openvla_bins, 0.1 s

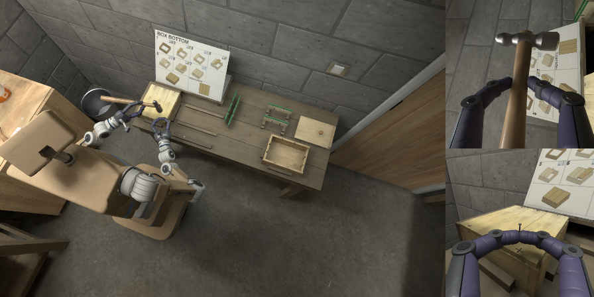R -356 -173 1419, -25 -92 31, 97 -24 7, 0, tips 0 -7 130, 0 5 131. L -406 -220 1267, 84 -55 0, 19 28 94, 15, tips 0 17 145, 0 -15 146. Base. Camera 1385, -1 -31 -95

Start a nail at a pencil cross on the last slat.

128 129 131 128 128 128 0 128 128 128 128 128 128 128 128 128 130 129 127 1 128 128 128 128 128 128 128 128 128
